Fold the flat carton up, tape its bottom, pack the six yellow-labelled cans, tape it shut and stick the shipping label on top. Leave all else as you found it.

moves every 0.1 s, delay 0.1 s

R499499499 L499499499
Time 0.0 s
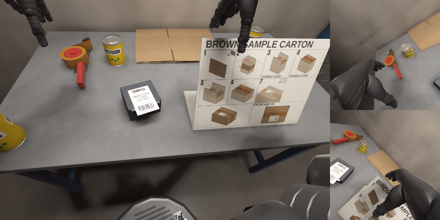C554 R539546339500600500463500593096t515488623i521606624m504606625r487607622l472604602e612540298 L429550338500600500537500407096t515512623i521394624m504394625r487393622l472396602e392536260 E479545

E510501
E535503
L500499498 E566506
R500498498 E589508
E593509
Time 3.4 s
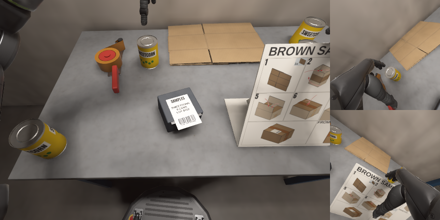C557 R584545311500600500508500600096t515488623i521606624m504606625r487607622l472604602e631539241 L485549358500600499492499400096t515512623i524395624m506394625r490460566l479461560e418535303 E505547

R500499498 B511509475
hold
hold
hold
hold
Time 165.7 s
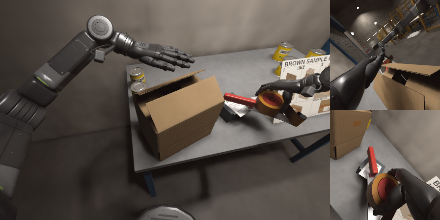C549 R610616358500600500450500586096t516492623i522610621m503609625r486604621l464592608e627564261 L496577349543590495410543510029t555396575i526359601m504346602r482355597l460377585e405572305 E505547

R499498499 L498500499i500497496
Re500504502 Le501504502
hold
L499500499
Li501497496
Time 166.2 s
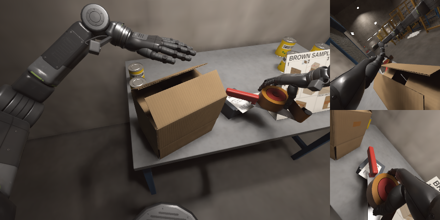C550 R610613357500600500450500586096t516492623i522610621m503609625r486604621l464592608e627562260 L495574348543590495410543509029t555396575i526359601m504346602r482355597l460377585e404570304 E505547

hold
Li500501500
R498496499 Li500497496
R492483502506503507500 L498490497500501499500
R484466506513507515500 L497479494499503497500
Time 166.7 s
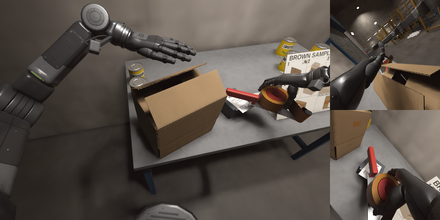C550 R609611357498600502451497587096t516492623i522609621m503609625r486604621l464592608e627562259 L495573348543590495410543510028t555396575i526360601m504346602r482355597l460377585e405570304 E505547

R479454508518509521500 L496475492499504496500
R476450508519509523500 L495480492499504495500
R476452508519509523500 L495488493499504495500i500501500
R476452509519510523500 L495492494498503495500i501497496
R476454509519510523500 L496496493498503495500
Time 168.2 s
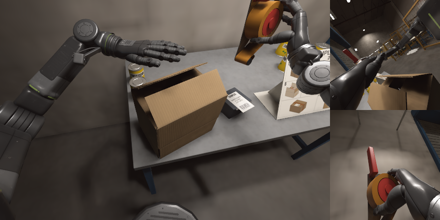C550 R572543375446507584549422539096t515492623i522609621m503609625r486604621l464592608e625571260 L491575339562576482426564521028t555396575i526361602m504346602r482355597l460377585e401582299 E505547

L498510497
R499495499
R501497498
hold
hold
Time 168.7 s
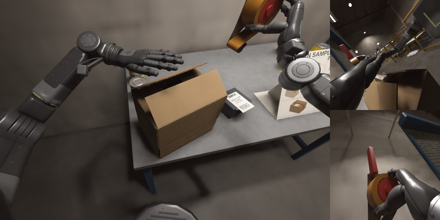C550 R570539376448499586555423533096t515492623i522609621m503609625r486604621l464592608e623573264 L491578338563575482428566522029t555396575i526360601m504346602r482355597l460377585e401584298 E505547

hold
R498498499 L499499500
L499499500
hold
hold
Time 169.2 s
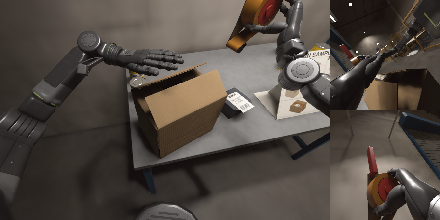C550 R570539376448499586555423533096t515492623i522609621m503609625r486604621l464592608e623573264 L491578339563576482428566522029t555396575i526359601m504346602r482355597l460377585e401584298 E505547

R499510499500500502500 L503511493
R499522500499499504500 L507523487
R500532500497499506500 L510532483
R500530500498499506500 L508530486i500501500
R499532499497499506500 L502527494500500502500i501497496
R499533499497499506500 L495523504501500504500
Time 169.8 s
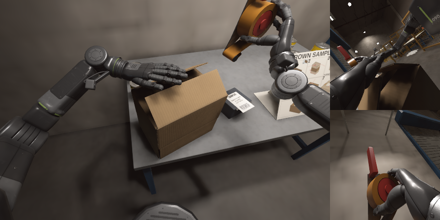C550 R570552377447498585560429536096t515492623i522609621m503609625r485604621l464592608e621580263 L494590334563576482428565522028t555396575i526361602m504346602r482355597l460377585e401591293 E505547

R499533499497500506500 L490520510502500506500t499499500e500496502
R497532499497500505500 L490520511502500507500
R495530497497500504500 L492519507503500508500t500499500i500497496
R495528496498500504500 L494519503503500509500t501500500i500501500
R495527496498500504500 L495519500503500509500i500497496
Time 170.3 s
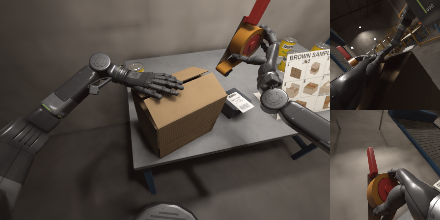C550 R569568376447498585566437540096t515492623i522609621m503609625r485605621l464592608e619587261 L490600338554583484421556523028t556396574i527359601m504346602r482355597l460377585e401589295 E505547

R494527496498500504500e495510500 L496520499503500509500
R494527496498500504500 L496520499503500508500t501501501
R494525496498500503500 L497519499503500508500t501501501
R496516497499500502500 L497513499t501501501
L498509498502500503500i501500499m500499499
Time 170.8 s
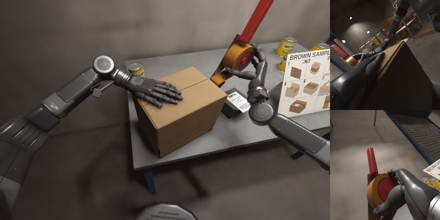C550 R567582375447498585570442542096t515492623i522609621m503609625r485605621l464592608e617592261 L488608338543589487414545525030t555396574i526356596m505345601r482354596l460377585e401588295 E505547

Lt501501501m500500499
R499498500 Li501503503
Li501501500m500502501r500502502
R495499498 Lt502502502i501504503m500502502
R490500494500500500500 Li501501499r500502502
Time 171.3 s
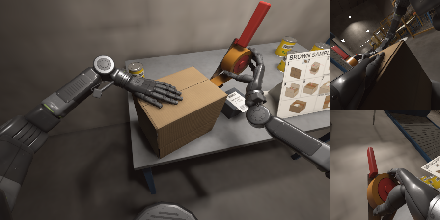C550 R567583375447497585571443542096t515492623i522609621m503609625r485605621l464592608e616592261 L488608339543589487414545525030t555395574i526356596m505345601r482354596l460377585e401589295 E505547

R485500491 Li501504502m500501500r500502503
R485499491 Lm499502501
R487498492 Li501502499m499501500r500503503
R488498493 Li501499496m499502501
R489498494 Lt502502502i501499499m500501499
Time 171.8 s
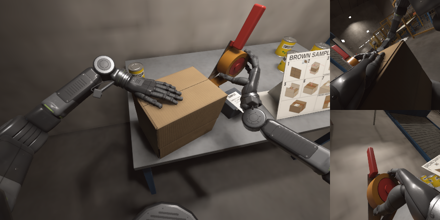C550 R561583372448497585571443542096t513492623i522609621m503609625r485605621l464593608e615594260 L488608339543589487414545525030t555396574i527357595m504346601r482354597l460377585e401589295 E505547

R487499494 L498508498501500503500m500501499
R488499494t504522502 Li500498500m499499497
Rt508521503r501489502 Li499500502m499500497
Rt511521503l501498501 Li499501503m499498495r500503504
Rt512521503i496488504 Lt501502502m499498495
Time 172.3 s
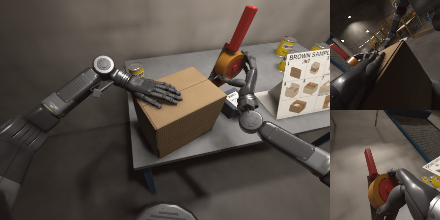C550 R558583370448497585570441541096t507493623i523609621m503610624r486607620l463595607e615595260 L488608338543590487414545525032t556396574i528354593m505344600r483354596l460377585e400588295 E505547

Rt512521503i496488503l500498501 L500508499i500502502m500500499
R494497498 Lm500502503
R493491497500499501500 Li499502502r499504504
R492483497501499500500 Li499502503m500502504
R492478496501499499500 Li498502503m500502504r498505505
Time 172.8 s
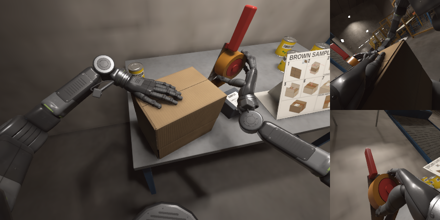C550 R558582370448497585569439540096t509492623i523609621m503610624r486607620l463594608e615594260 L488608338543590487414544525031t557397574i528355595m504345599r483354596l460377585e400588295 E505547

R492477496501499499500 Li498503503m501501502
R492478496501499499500e503491504 Lm501501502
R492478497501499498500 Li499503503m501502503
R492480496502499498500 Li499503504
R492483496502499497500 Lm500502502r498504505
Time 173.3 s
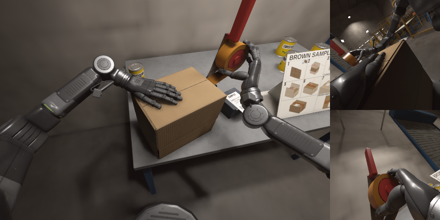C550 R556573369447498585564433538096t509492623i523609621m503610624r485607620l463594608e617590262 L488608339543589487414545526031t557397574i527356596m504345601r483355597l460377585e401588295 E505547

R492485496502500497500t509521503 Lm500503503
R491485496503500496500
R491486496503499496500 Lr497505505
R491487495503499495500 Li499504504r497504504
R490488495503499495500
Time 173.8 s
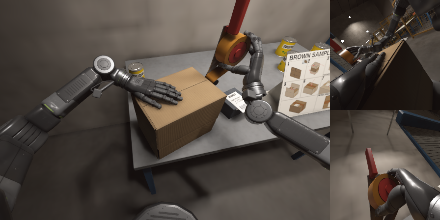C550 R554567368447498585558426534096t511492623i523609621m503610625r485606621l463593608e617589262 L488608339543589487414545526031t557397574i527356596m504346601r483355597l460377585e401589295 E505547

R490490494503500494500t501522502r501492502 Lr498504505
R488491494504500494500t499522502 Lm501503504
R488492493504500494500t494522502i499488503m502485501r502494501 Lt500501502r498504504
R486494492504500494500t493521502 Li499504505r498507506
R485496491504500494500m503485501 Lm501502503
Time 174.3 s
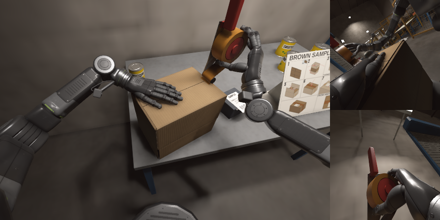C550 R549562365446498584549418529096t517491623i521609621m502608625r485604621l463593608e618588263 L488608339543589487414545526031t557397574i527356596m504346601r482355598l460377585e401589295 E505547

R482498490504500493500 Lm501502502r499504504
R480499489504500493500 Lt499501502r499504504
R479501488504500493500 Lm501503503r499505505
R480502488504500494500e497502504 Lr500504505
R486503492 Lt499500502m501504504r500505505
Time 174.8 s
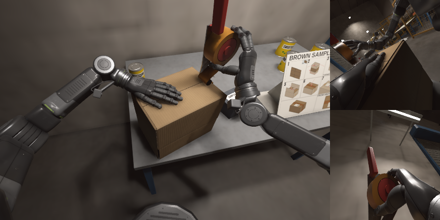C550 R540562360447498585539411523096t514491623i522609621m503609625r485605621l463593608e616589265 L488608339543589487414545526031t556397575i526356597m504346601r481356597l460377585e401589296 E505547

Lr500504505
hold
hold
R492502497501499497500 L492493505502500508500m501504504r501504504
R485501493502499494500 L484478511504500513500i500504504e496473511
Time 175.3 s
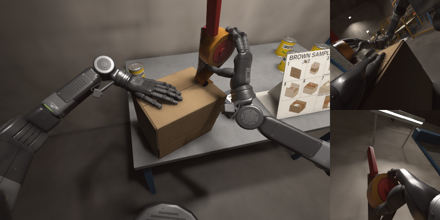C550 R538561358447498585538410521096t515492623i522609621m503609624r485605621l463593608e616589266 L488608339543589488414545525030t556396575i526356597m504346601r481355598l460377585e401589296 E505547

R481501491503499494500 L475474523504500514500t499500500i501504504e499467515
R484502491502500495500 L472480532504500511500t500499499i501500500m500500501r501500500e506471515
R486502491502500496500 L470488537503500510500i501497497m499497498r500497497e511476515
R487502492501500496500 L472491536503500509500i500497496m499497497r500496496
R484502491502500496500 L479502527502500508500t500500499i500498497
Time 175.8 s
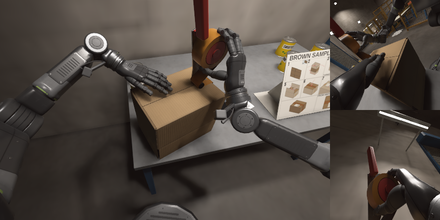C550 R531561354446498584530406518096t515492623i522609621m503609624r485605621l463593608e615590267 L477600350527596492408528527028t555396575i527359600m505348604r482358600l460377585e402577301 E505547

R480502489502500495500 L487511517502500506500
R476502486503499494500 L493516509502500504500
R475502484503499493500 L496515504501500503500t501500500
R471503483504500492500 L498513501i500500501
R467503481505500492500 Li500501502
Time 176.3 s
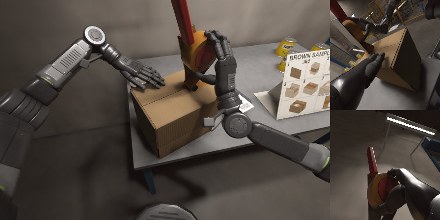C550 R521561348446499584521403512096t514492623i522609621m503609624r485605621l463593608e610593270 L470603359520598495406520528033t556396574i527354593m505342596r482352594l460377585e407574305 E505547

R464504481505500491500 Li500502503m498505506
R463504480504499491500e484506513 Li500504505r500505506
R464504480504500491500e484505513 Li499504506m498506508r500506507
R464504480504499491500 Li499505506m498507509r500507508
R464504480504499491500 Li499507508m498508510
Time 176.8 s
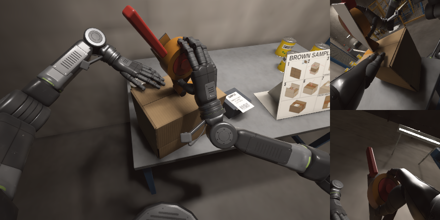C550 R504561338447500585506400503096t512492623i523609621m504610624r486606621l463593608e603596276 L470604359521598494407522528034t556396574i527353593m505341595r483352593l460377585e407575305 E505547

R464505480505499491500 Li499507508m498509511r499507508
R464505480505500492500 Lm498510511r500507508
R464505480505500492500 Li500507508m498510512r500507508
R464505480504500492500e475506513 Li500507508m498511512r500508509
R464505480504499491500 Li500507508m498511512
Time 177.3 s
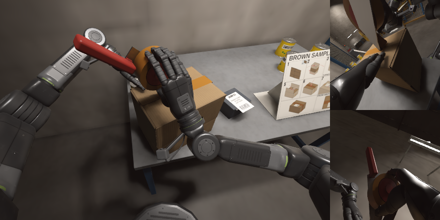C550 R488563329447500584492400495096t511492623i523609621m504610624r486606621l463593608e594599281 L470604359522597494407522529032t556396574i526355595m505343598r482354595l460377585e407575305 E505547

R464505480504499492500 L499509500501499506500i500507508m498512513r500508508
R467504481504500493500 Lm498513513
R479503487503500496500 Lm498513513
R492501495 Lm498513513r501506507
Lr501507507
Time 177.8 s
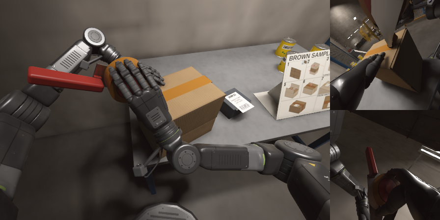C550 R472565320446501584478403487096t510492623i523609621m504610624r486606621l463593608e582601286 L470603360522597495407523528030t556396574i526357597m504345600r481356598l460377585e407575305 E505547

R501499501499500501500 Li501505505m499513513r502506506
hold
Lm499513513
Li501505505
R497499498499499501500 Lm499514514
R491497494498499502500 Li501505505
